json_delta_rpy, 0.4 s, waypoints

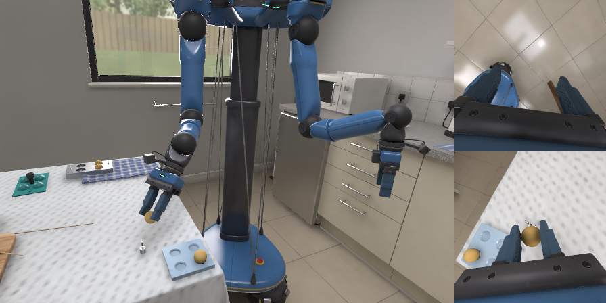R 594 -230 102, 59 -30 -75, -45 -89 0, 33. L 420 468 156, 8 4 -100, 94 -35 6, 94. Base. Camera 1206 16 526, -94 -6 -34, -8 100 5

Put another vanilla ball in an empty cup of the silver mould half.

{"right": {"position": {"x": -96.4, "y": -114.6, "z": -3.5}, "rotation": {"roll": 0.1, "pitch": 0.5, "yaw": -17.3}, "grip": 0.33}, "left": {"position": {"x": 0.3, "y": 0.2, "z": -0.2}}, "base": {"forward": 0.1, "left": 0.0, "turn_left": 0.0}}
